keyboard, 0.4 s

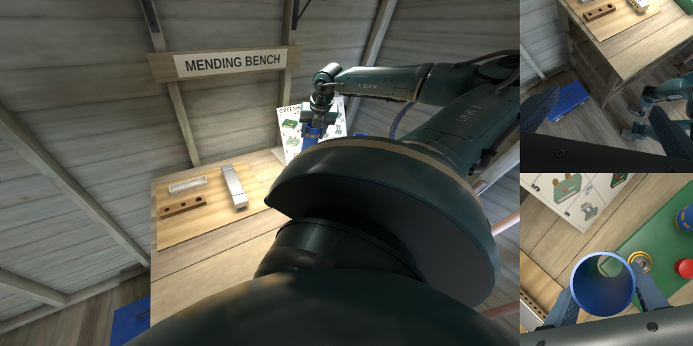R 192 313 573, 6 95 31, 98 0 -18, 56. L -425 232 -102, 23 73 65, 93 2 -36, 110. Base. Head -57 41. Camera 577, 0 66 75, 100 0 0

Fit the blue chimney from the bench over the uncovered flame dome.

R> d37 r3 s17 e5 x10
